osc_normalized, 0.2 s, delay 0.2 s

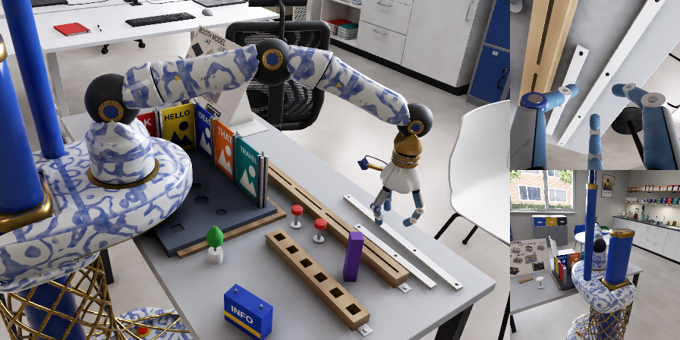R 583 -348 57, -2 0 -100, 100 -5 -2, 58, tips 0 -37 147, 32 19 146, -32 18 147. Base. Camera -171 -903 735, 46 71 -54, 84 -53 2

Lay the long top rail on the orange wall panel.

[0.009, -0.011, -0.007, 0.000, 0.000, 0.000, 0.19, 0.000, 0.000, 0.000, 0.000, 0.000, 0.000, 0.000, 0.000, 0.000, 0.000, 0.000, 0.000]
